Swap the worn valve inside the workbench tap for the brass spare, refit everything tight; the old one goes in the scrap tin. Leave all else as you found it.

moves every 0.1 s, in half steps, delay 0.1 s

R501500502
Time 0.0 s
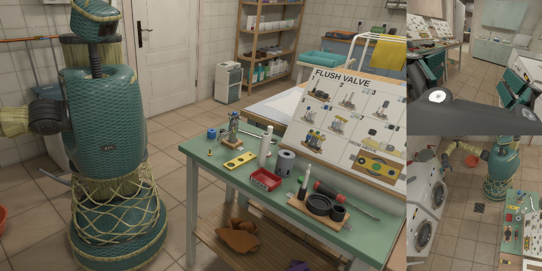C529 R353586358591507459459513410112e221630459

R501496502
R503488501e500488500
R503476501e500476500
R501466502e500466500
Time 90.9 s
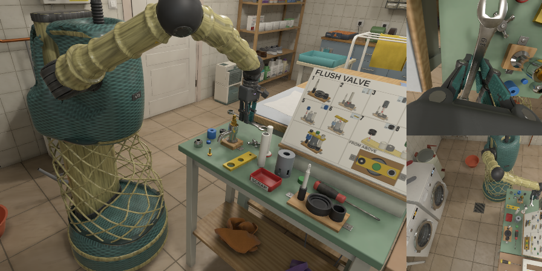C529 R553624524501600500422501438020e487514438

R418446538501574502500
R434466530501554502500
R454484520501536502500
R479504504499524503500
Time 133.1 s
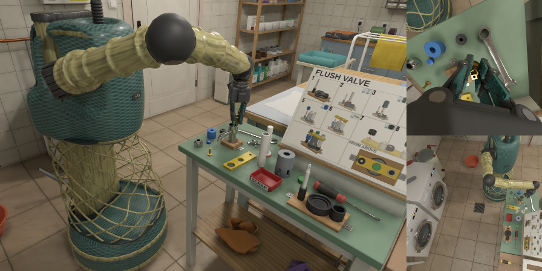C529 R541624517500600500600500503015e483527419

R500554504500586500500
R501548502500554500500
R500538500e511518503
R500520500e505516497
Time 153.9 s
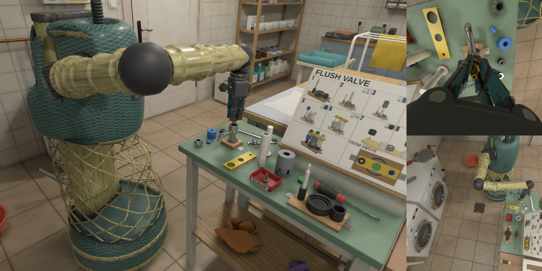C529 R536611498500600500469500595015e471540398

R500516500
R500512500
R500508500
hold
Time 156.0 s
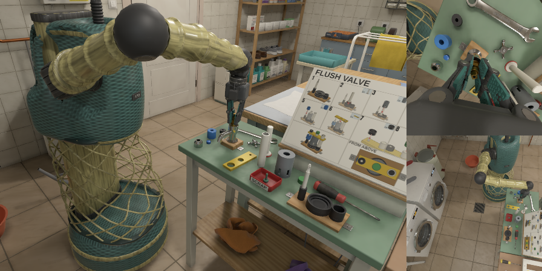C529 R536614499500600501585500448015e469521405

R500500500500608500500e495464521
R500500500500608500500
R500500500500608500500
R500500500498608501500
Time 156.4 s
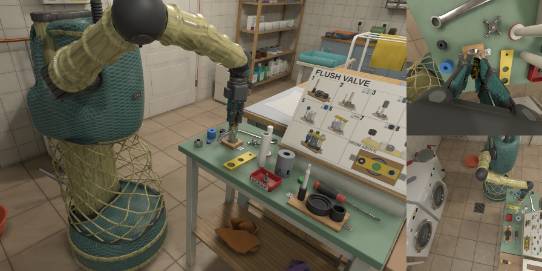C529 R536614499501600501521500402015e467513410

R500500500498608501500
R500500500500608500500
R500500500500608500500
R500500500498608501500
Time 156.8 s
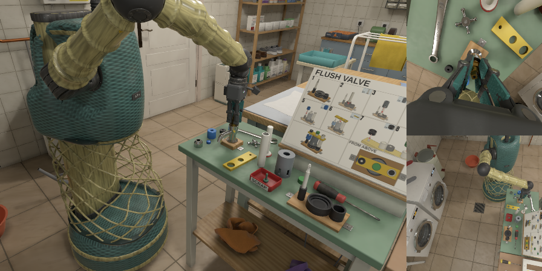C529 R536614499501600500443501418015e466503417

R500500500498608501500
R500500500498608501500
R500500500498608501500
R500500500498608501500
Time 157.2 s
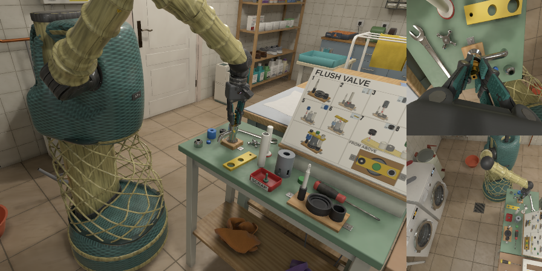C529 R536614499500600500401500485015e463491428

R500500500498596501500
R500500500498576501500
R500500500498562501500
R500500500498556501500e490462573
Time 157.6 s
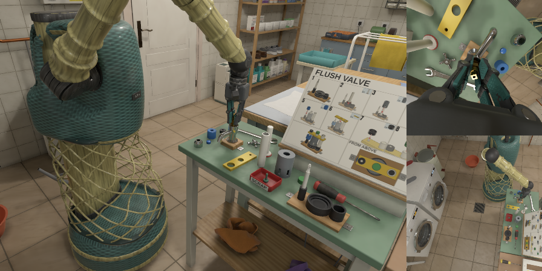C529 R536614499500600500415500553015e461482441

R500500500498538501500e491466570
R500498500498516501500
hold
hold
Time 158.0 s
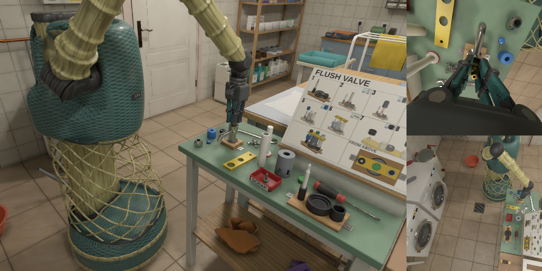C529 R536615499500600500433500575015e460476452

R502500499500498500515
hold
hold
hold
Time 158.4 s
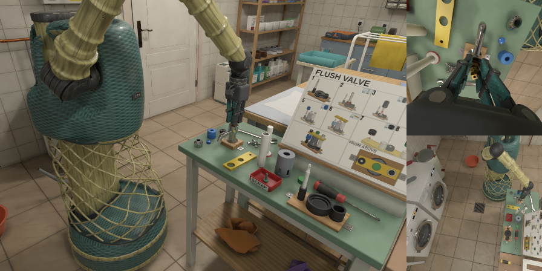C529 R536615499500600500433500574027e460477452

R499498503500492500500
R498498501500476500500
R500500500500452500500
R500502500500420500500
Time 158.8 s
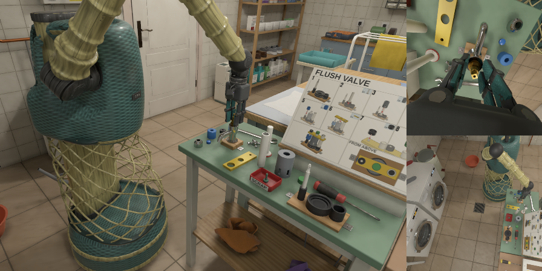C529 R536614499500600500427500569030e460477450

R500500500500400500500
R499500498500392500500
R500500500500392500500e511548434
R501500502500392500500
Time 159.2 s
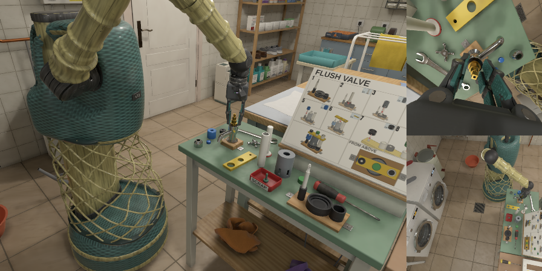C529 R536614499500600500401500517030e462486435

R501500502502392499500
R500500500502392499500
R499502498500394500500
R498500501500392500500
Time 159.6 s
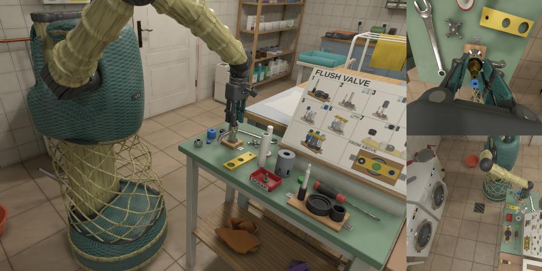C529 R536614499500600500427501432030e464497422

R499500503500392500500
R500500500500392500500
R500502500500392500500
R501502502500392500500
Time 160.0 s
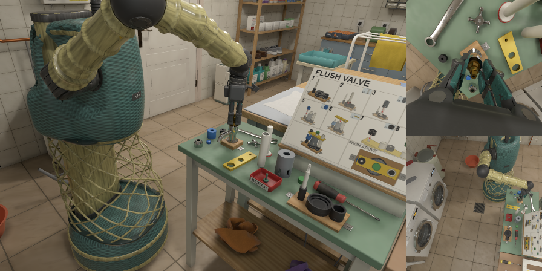C529 R536614498500600500499500400030e466508413

R501500502500392500500
R500500500500392500500
R498500501500394500500
R500500500500396500500
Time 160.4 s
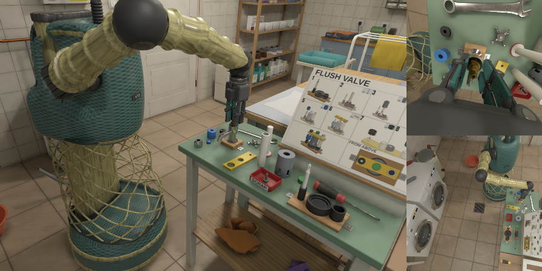C529 R536614498500600500572500431030e468518407

R500500500500396500500
R500500500500396500500
R501500502500398500500
R499502503500398500500
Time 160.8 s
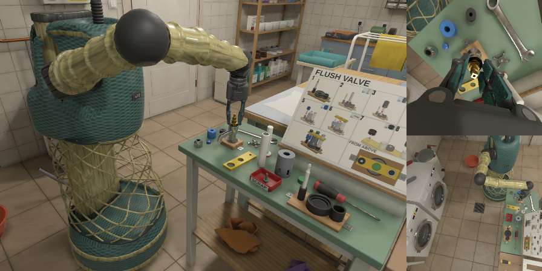C529 R536614498500600500600500502030e469526403

R498500501500398500500
R500500500500396500500
R500500500500398500500
R501500502500398500500
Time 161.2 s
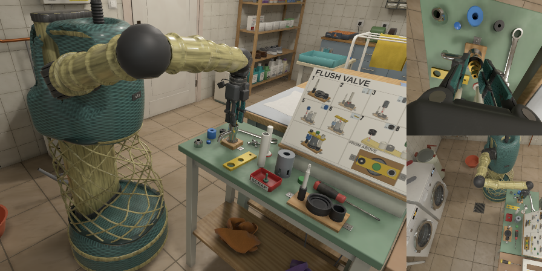C529 R536614498500600500570499571030e470532400

R500500500500396500500e508534494
R500500500500396500500
R500502500500398500500
R500500500500398500500
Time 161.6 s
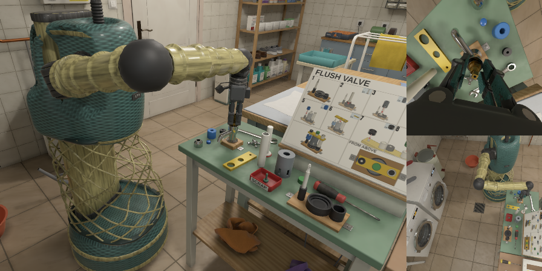C529 R536614498500600500500500600030e471539398

R500500500499398498500
R500500500499424498500
R498500501500466500500
hold
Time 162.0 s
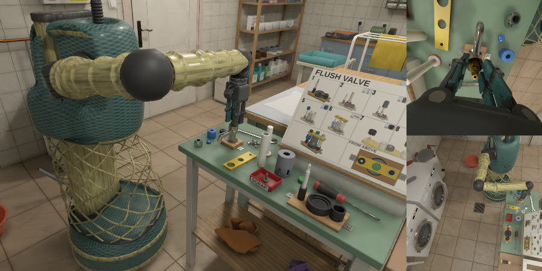C529 R536614498500600500436500577030e472543397

hold
R500500500500500500470
hold
hold
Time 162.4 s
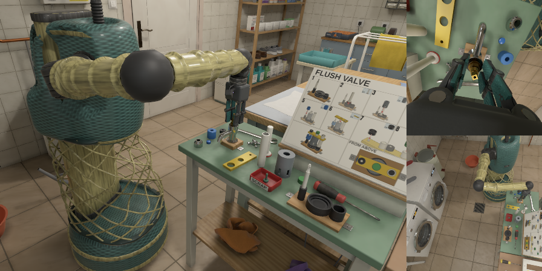C529 R536614498500600500433500574027e472543397

hold
hold
hold
R500500500498520501500
R500500500498544501500
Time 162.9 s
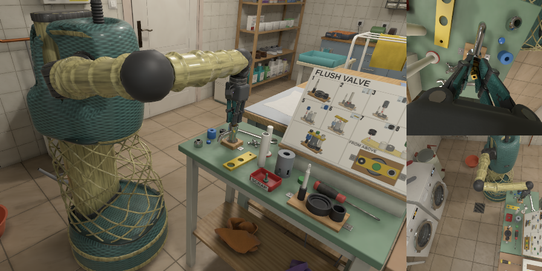C529 R536614499500600500433500574015e472543397

R500500500500570500500e499490503
R500500500500590500500
R500500500500600500500
R500500500500604500500
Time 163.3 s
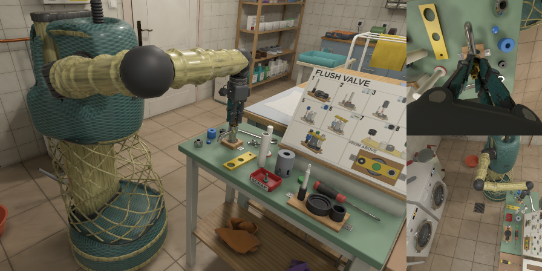C529 R536614499500600500476500597015e472541398

R500500500500604500500
R500500500498602501500e497476508
R500500500498604501500
R500500500500604500500
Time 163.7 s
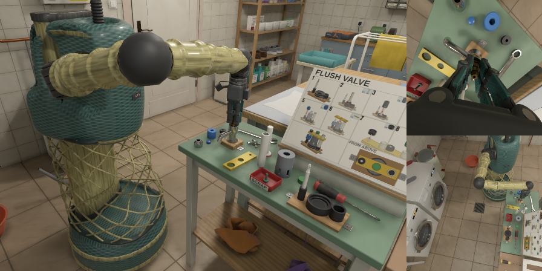C529 R536614499500600500550500586015e471535400

R500500500500602500500
R500500500500602500500
R500500500500604500500
R500500500500604500500
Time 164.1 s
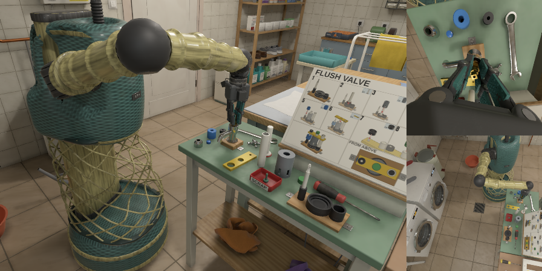C529 R536614499500600501596499526015e470528402

R500500500500604500500
R500500500500606500500
R500500500500608500500e496468518
R500500500500608500500
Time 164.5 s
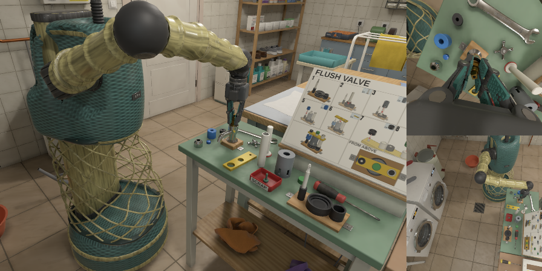C529 R536614499501600501587500450015e469520406

R500500500501608502500
R500500500501608502500
R500500500498608501500
R500500500498608501500
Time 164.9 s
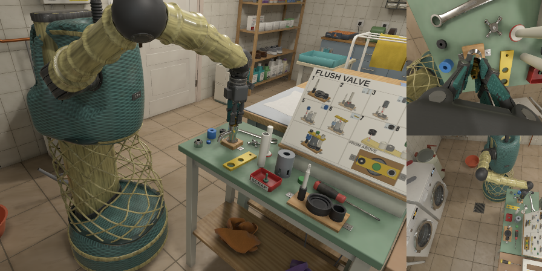C529 R536615499500600501523501403015e467512410

R500500500498608501500
R500500500498608501500
R500500500500608500500
R500500500498608501500
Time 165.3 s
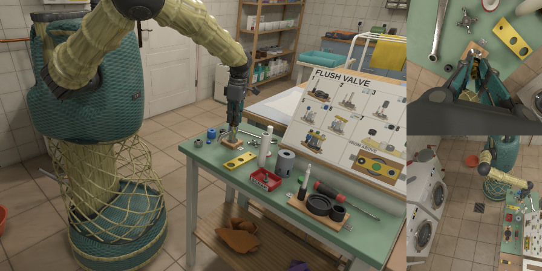C529 R536615499500600501445501416015e466502418

R501500502498608501500
R501500502498608501500
R501500502498608501500
R501500502498608501500
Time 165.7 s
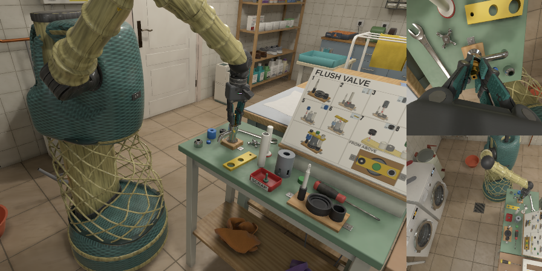C529 R536615499500600501402500483015e463491430

R501500502498604501500
R501500502498594501500
R501500502498584501500e490456584
R501500502498554501500
